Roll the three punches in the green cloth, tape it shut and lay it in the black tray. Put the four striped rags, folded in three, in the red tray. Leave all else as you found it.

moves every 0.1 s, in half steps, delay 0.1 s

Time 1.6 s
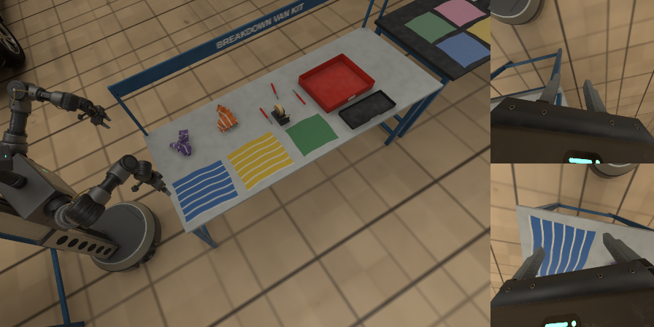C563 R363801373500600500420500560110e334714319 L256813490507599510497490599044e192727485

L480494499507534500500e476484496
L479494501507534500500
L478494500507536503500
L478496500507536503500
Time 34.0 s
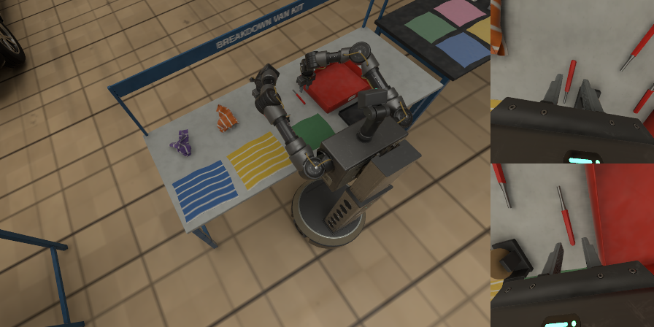C563 R566828546499600502588500547036e624739520 L497827527495599509587500549036e506744457

R490536507 L495542515e511550524
R494518502 L497524507
R497506499500500500500
hold
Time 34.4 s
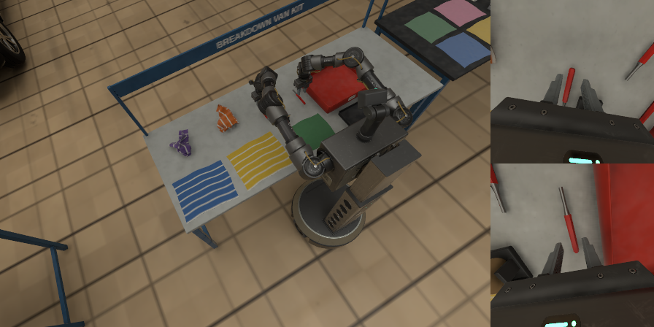C563 R564835547500600500588500547036e619746520 L495834530496600508587500549036e509754463

L500498500500500500500
hold
hold
R500516500 L502516499
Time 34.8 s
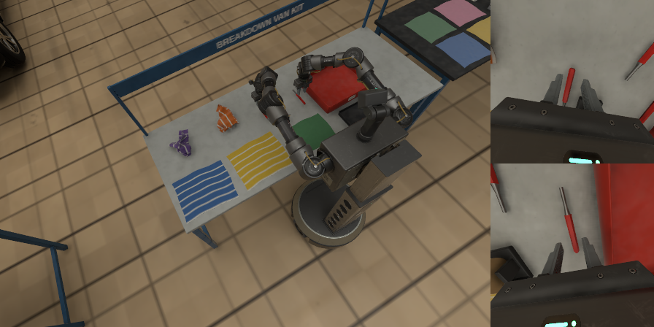C563 R563834547500600500588500547036e618746520 L495834530496600508587500549036e509754463

R500536500 L502536499
R501554502 L499554498
R501558502e494544513 L499558498
R500546500 L502546499
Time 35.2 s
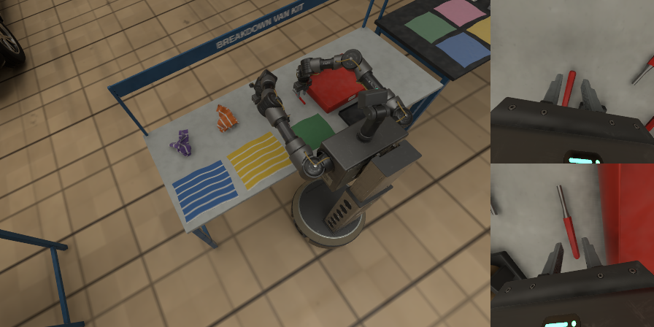C563 R564843547500600500588500547036e618750522 L495842529496600508587500549036e508758463

R499528498 L502530499e503528508
R502516499 L502516499e504522507
R502512499 L500512500500500500500
R500508500 L500508500
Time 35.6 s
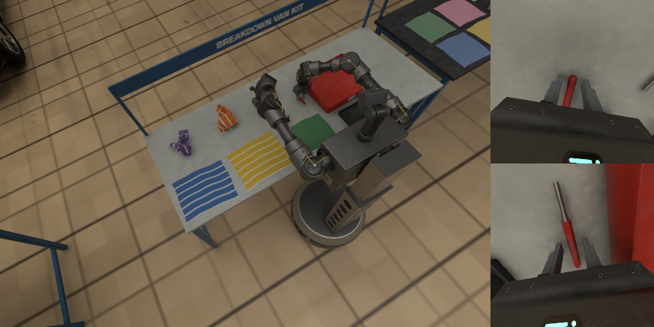C563 R564849547500600500588500547036e618756523 L496848529496600507587500549036e507763464

hold
hold
hold
hold
R500500500500500500493 L500500500500500500493
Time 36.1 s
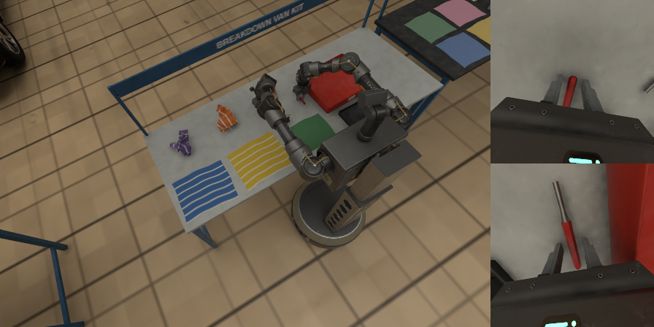C563 R563849547500600500588500547036e617756523 L496849529496600507587500549036e507764464

hold
R500500500500500500493
hold
R502500499500500500493 L500500500500500500493
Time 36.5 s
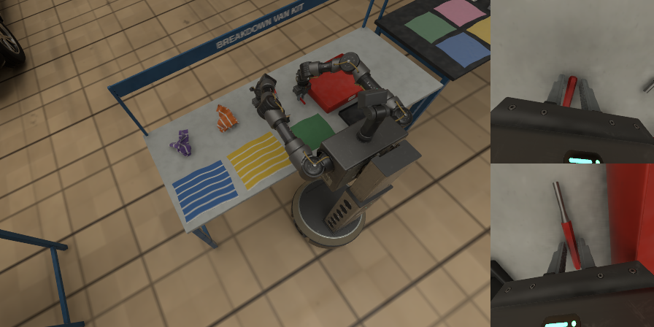C563 R563849547500600500588500547023e617756523 L495849529496600507587500549029e507764464

hold
R500500500500500500494 L500500500500500500493
hold
R500500500500500500494 L500498500500500500494
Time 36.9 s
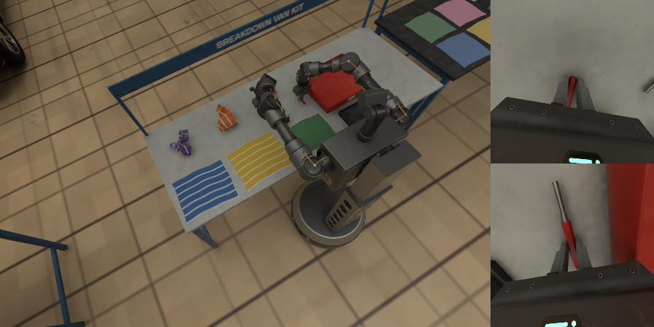C563 R564849547500600500588500547015e618756523 L495849529496600507587500549016e507764464

hold
L500498500500500500494
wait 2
L502500499
R500498500 L502498499
R500492500 L502490499
R502482499 L499480498
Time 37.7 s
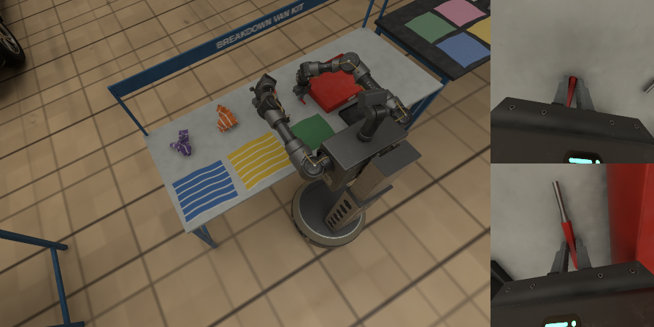C563 R564849547500600500588500547015e617756523 L495849529496600507587500549015e507764464

R501466497 L500466496
R502456496 L500454493
R503446493500504500500 L499446491
R506442487500510500500 L499440487
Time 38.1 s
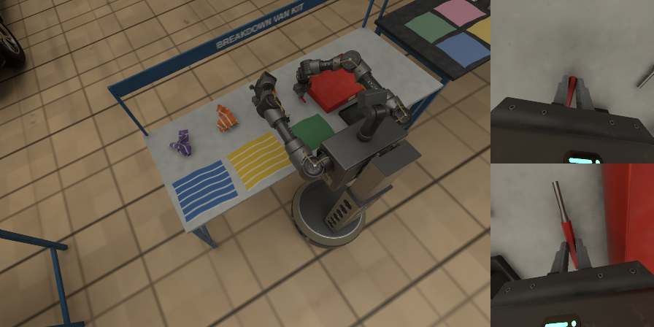C563 R564844547500600500588500547015e618753523 L495843529496600508587500549015e507760463

R506436472500516500500 L499430479
R508434457499522498500 L500418471
R507440448499526498500 L501416461
R509460447500526500500 L501424457
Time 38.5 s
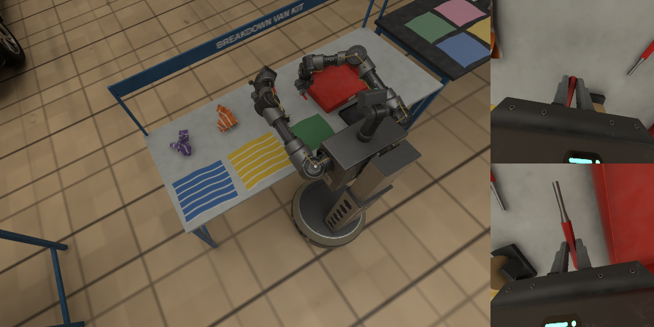C563 R565831542500600500593500537015e622744522 L495829525496600508587500549015e504750458

R508480450500528500500 L502444458498496501500e478448459
R507492455500530500500 L505466459497492499500e478460462
R503498457499532498500e506490498 L508486457499482498500e476472466
R503500457499532498500e503486493 L507494455499472498500e476478466
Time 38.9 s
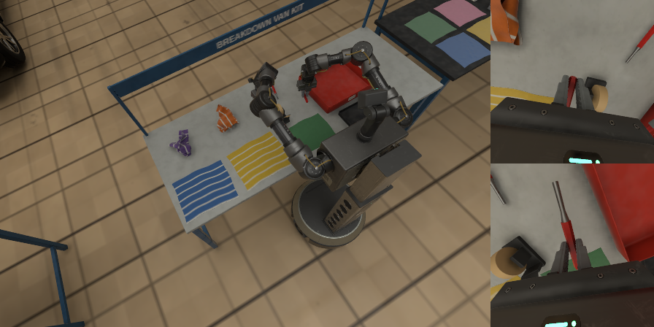C563 R566825531500600500598500517015e626740522 L496817517495600507586501551015e499739450

R502500456500532500500e502490496 L508496454499468498500e478480469
R502500456500532500500e506496501 L510496453500466500500e478484469
R506500458500532500500e503500501 L512498452498466501500e476490470
R505500459500532500500e501494497 L512498452497468499500e482488471
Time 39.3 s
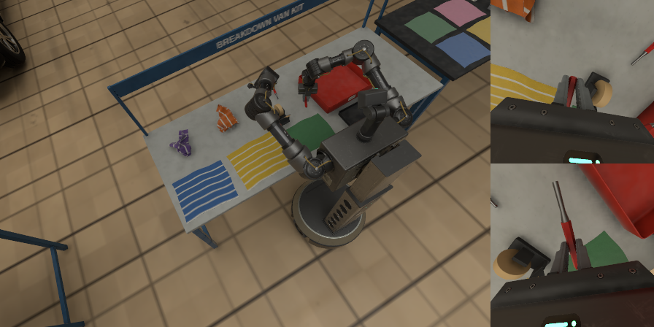C563 R567826522500600500600500493015e627738521 L497816507494600507572500569015e493735442

R502500458500532500500e497486492 L512498452499468498500e485482469
R501498457500532500500e496490493 L514498451499468498500e483484470
R502498456500532500500e496498498 L515498450500466500500e482490471
R502500456498532501500e494502499 L518498450500466500500e487486473
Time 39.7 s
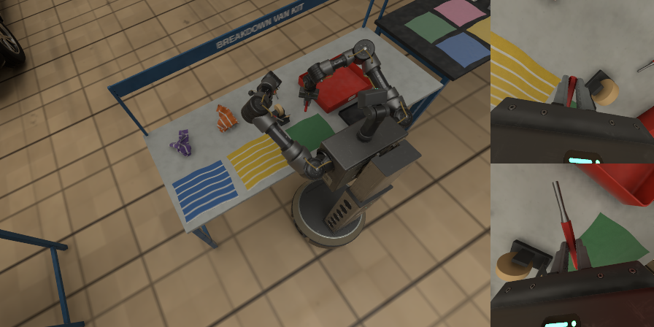C563 R568826514500600501596500470015e626737520 L500816497493600505554500584015e489732436

R503502457498532501500 L516500451499468498500e493482474
R502502456500532500500 L518498450499468498500e494484475
R503504453499532498500 L519500452499466498500
R500508448499532498500 L517500453499466498500
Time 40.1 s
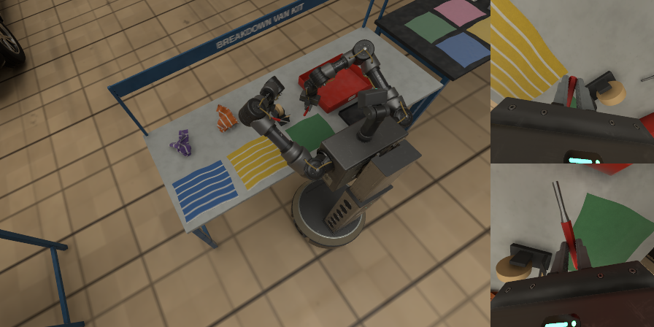C563 R568826505500600500586500449015e625737520 L504816487492600503532500595015e487729430

R499518443500532500500 L518504455497468499500
R499528439500532500500 L518510455497468499500e495492484
R500534438500532500500 L521514455500468500500e498486482
R501538442500532500500 L521516455500468500500e496490483
